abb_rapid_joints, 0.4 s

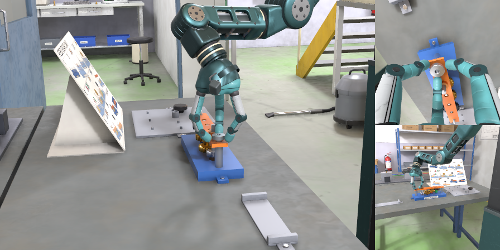R joints -4 38 56 38 -108 73, 546 99 97, 0 0 -100, 48 -88 0, 34, tips 0 -25 152, 22 13 152, -22 12 152. Torso joints 839. Camera 1050 1047 429, -40 -87 -28, -91 42 -2
MoveAbsJ [-4.1,37.7,56.2,38.3,-108.3,73.3], vmax, fine, tool0;
g_MoveTo 33.6;
Set_thumb [0.0,-25.3,152.3];
Set_index [21.8,12.6,152.0];
Set_middle [-21.6,12.4,152.2];
Set_torso [839.0];

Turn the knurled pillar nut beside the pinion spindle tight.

MoveAbsJ [-4.1,37.1,57.6,38.4,-107.7,75.1], vmax, fine, tool0;
g_MoveTo 25.2;
Set_thumb [0.0,-20.3,152.3];
Set_index [18.9,10.6,152.0];
Set_middle [-17.7,10.5,152.2];
